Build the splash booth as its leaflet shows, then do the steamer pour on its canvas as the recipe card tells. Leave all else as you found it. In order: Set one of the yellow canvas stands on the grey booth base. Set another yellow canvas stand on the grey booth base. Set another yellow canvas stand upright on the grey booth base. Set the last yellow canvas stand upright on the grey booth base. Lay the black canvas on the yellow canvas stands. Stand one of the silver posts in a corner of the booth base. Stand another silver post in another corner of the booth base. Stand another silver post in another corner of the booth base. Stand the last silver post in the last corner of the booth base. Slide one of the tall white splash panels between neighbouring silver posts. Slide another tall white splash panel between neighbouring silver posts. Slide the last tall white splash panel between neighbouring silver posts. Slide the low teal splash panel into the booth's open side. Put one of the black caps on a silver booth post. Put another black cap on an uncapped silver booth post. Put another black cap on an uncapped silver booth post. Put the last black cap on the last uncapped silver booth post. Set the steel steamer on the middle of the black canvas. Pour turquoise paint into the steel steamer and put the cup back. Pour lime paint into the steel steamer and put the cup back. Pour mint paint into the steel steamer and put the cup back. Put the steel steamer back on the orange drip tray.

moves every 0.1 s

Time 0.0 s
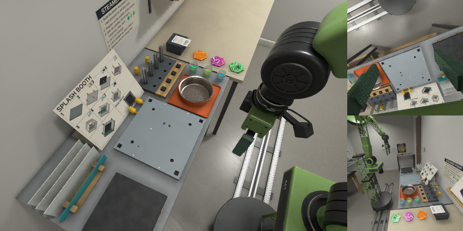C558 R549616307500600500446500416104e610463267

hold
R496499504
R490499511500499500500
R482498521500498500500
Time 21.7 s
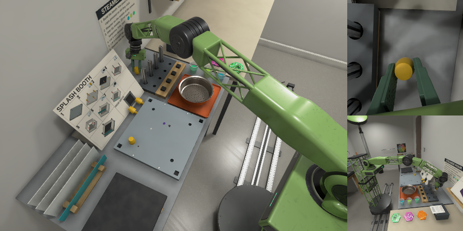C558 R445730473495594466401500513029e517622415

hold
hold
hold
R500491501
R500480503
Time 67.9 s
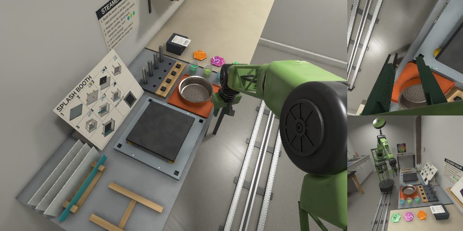C558 R556693373499600500406499466038e559558282

R505502503500489500500
R502501501500495500500
R501501501500498500500
R500500500
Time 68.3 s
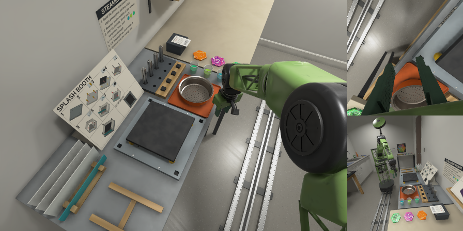C558 R558694374499600500410499456038e560560282

R500500500
hold
hold
B502499501
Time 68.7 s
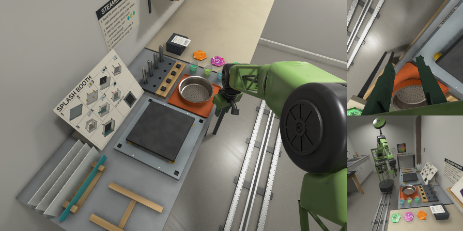C558 R558694374499600500410499456038e560560282

B505496504
B511493508
B517490512
B522485517
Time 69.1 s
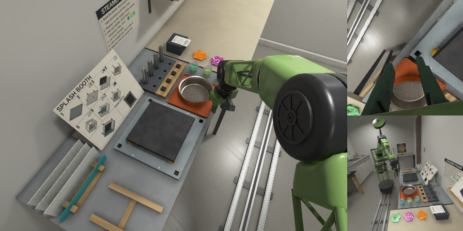C558 R554693378499600500411499454038e558560287

B527481521
B532478524
B536474528
B540470532
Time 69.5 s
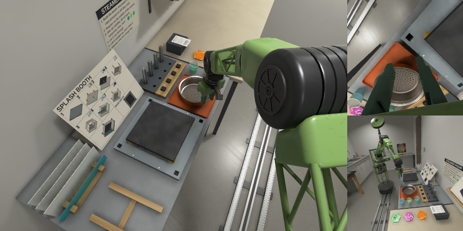C558 R543694391500600500415499448038e553560300

B544467534
B547463537
B548458539
B549454541
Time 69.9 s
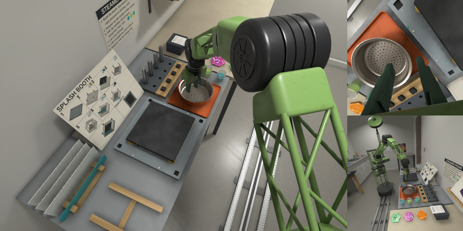C558 R523693411500600500422499438038e546560320

B550451543
B551449544
B550446545
B547443545
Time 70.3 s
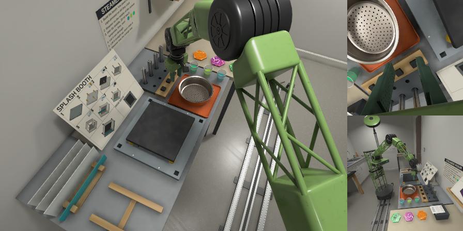C558 R506694427500600499429499429038e538560341

B545442545
B543442544
B540443543
B537443542
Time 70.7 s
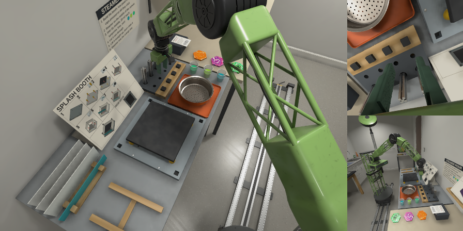C558 R488694440500600499439499420038e530560360

B533444540
B530447538
B526450535
B522454532
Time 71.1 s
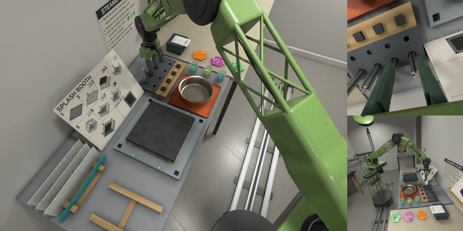C558 R472694449500600499450499413038e525560373

B519458529
B516463526
B513468522
B510474518
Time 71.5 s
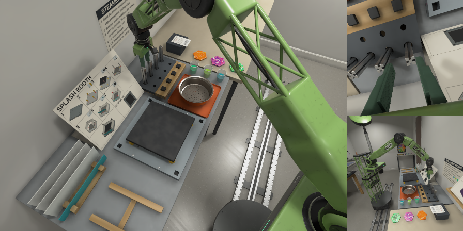C558 R465694452500600499456499410038e522560381

B507480514
B505486510
B503492505
hold
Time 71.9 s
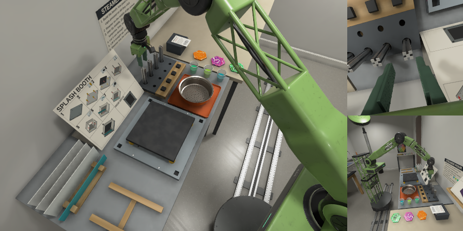C558 R461694453500600499459499409038e521560384

hold
hold
hold
hold
R500507499
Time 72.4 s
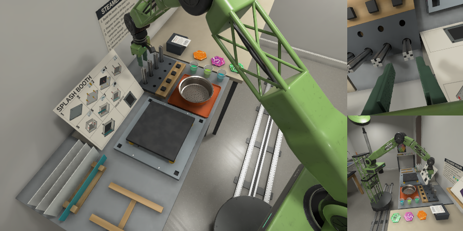C558 R461694453500600499459499409038e521560384

R499515499
R499523498500501500500
R499527498
R499529497501501500500
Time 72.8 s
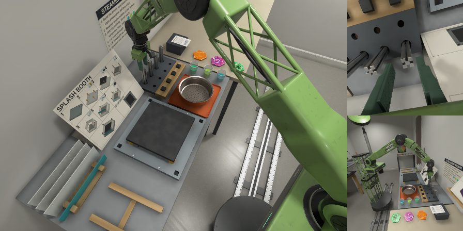C558 R461702453500600499458499409038e519565386

R499530497
R499526498500501500500
R500521499
R500517499
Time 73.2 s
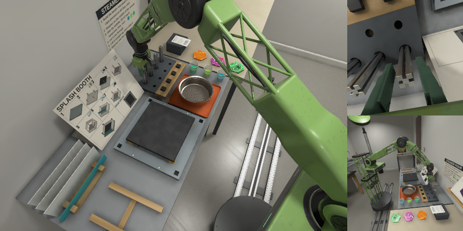C558 R461713452500600500457500410038e517572388

R500514499
R500508500
hold
hold
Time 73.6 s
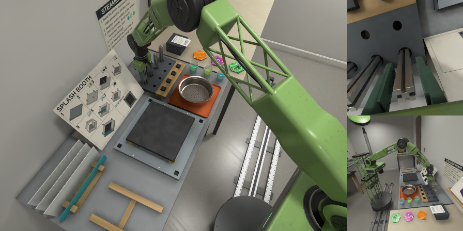C558 R461717452500600500457500410038e516575388

R500500500500500500462
hold
hold
hold
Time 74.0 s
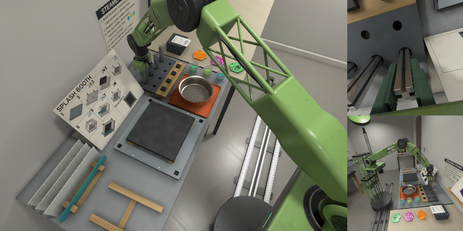C558 R461717452500600500457500410022e516575388

hold
hold
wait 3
R500499500
R500499499
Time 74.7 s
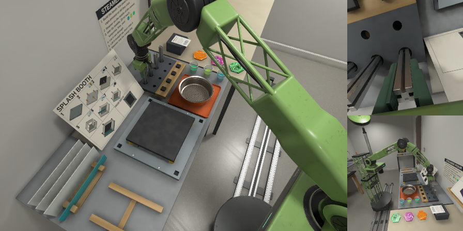C558 R461717452500600500457500410019e516575388

R500499499
hold
hold
R500490500
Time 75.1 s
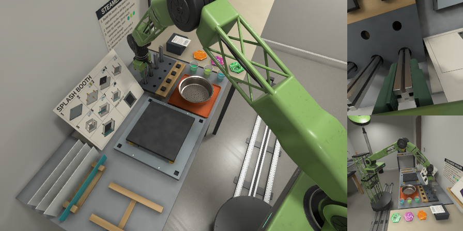C558 R461717452500600500457500410019e516574388

R500480500
R500468500
R499463497
R496462481
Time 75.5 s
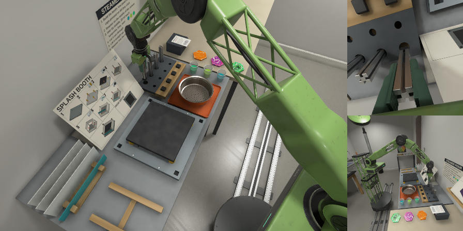C558 R461703450500600500457500410019e518566386

R492467462
R489480448
R487494441
R487500437
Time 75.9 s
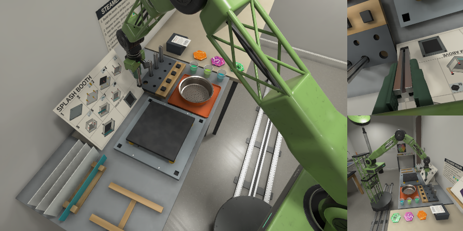C558 R456696431500600500457500410019e515552373

R486499436
R487499437
R486501438
R487503437
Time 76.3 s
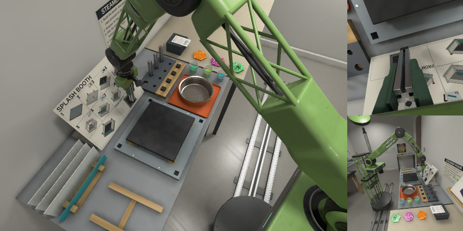C558 R449697401500600500457500410019e508544358

R487504437
R487507437
R487511438
R487514439
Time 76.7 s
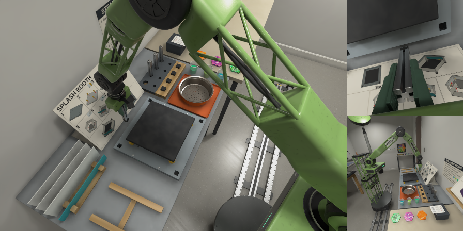C558 R443700374500600500457500410019e499541343

R487515440500499500500
R488516445
R490516452
R493513465
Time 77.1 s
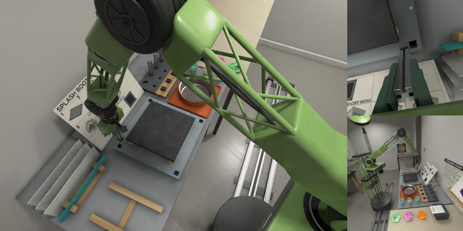C558 R438707352500600500457500409019e490543329

R495508477
R498503490
R499501497
hold
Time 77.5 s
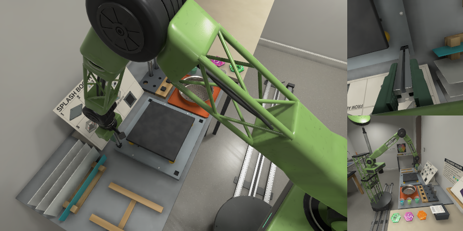C558 R437709348500600500457500409019e488544325

hold
R500504500
R499508501
R499509501
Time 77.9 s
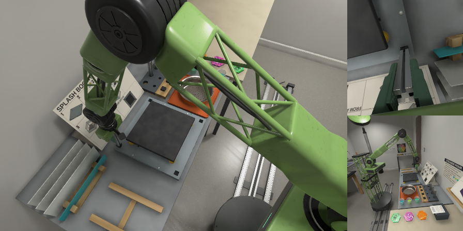C558 R437711348500600500458500409019e487545326

R500508500
R500510500
R500512500
R500513500
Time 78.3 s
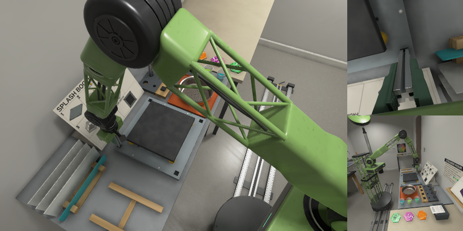C558 R437716348500600500457500409019e485549327

R500510500
R500506499
hold
hold
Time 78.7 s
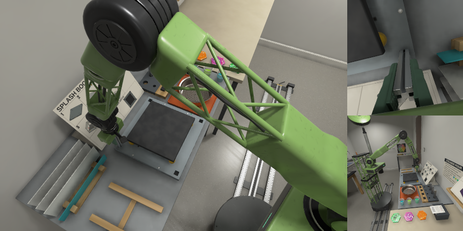C558 R437718348500600501457500410019e484551327

R500500500500500500515
hold
hold
hold
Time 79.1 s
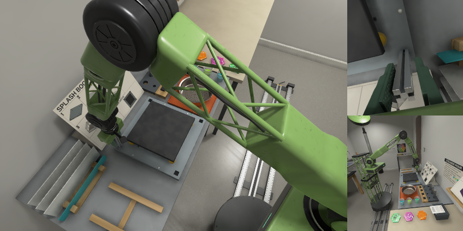C558 R437718348500600501457500410034e484551327

hold
hold
R500492500
R500481500
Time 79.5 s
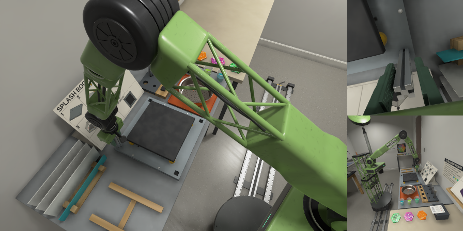C558 R437717348500600500457500410034e485550327

R500468500
R500459500
R500452500
R501447501500500500504
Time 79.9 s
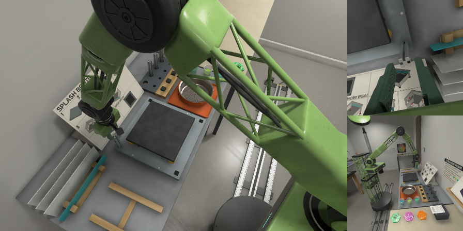C558 R437697348500600501457500410034e492538324

R502445506
R504446515
R507460533
R512476549
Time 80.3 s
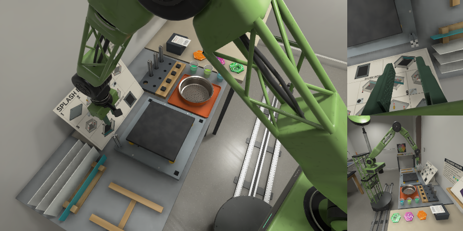C558 R440678358499600501457500409038e503524324

R514491559
R515497560
R515500560
R515501561
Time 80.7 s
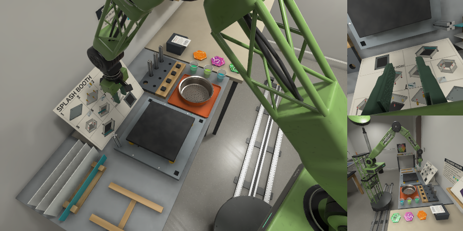C558 R446676380500600500457500410038e510526339

R515500561500500500500
R515500560
R515501560
R514501561
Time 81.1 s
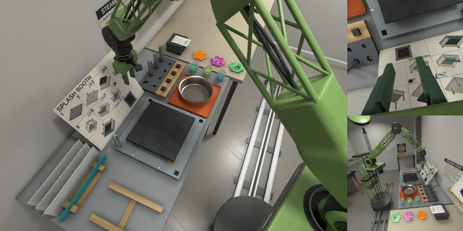C558 R452676406500600500457500409038e516531354

R515500561
R515501560500499500500
R515500560
R515500560
